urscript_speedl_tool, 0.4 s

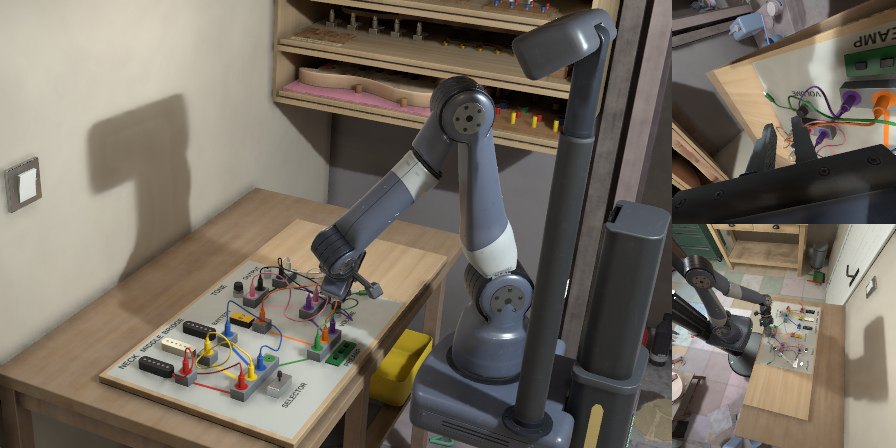R 72 898 1614, 16 70 69, -37 70 -62, 21. Base. Camera 1035, 2 43 90, 100 -5 0

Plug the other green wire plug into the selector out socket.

speedl(in_tool([0.005, -0.052, 0.054, 0.04, 0.08, 1.13]), a=5)
rq_move(206)
set_base([0.000, 0.000, 0.000])
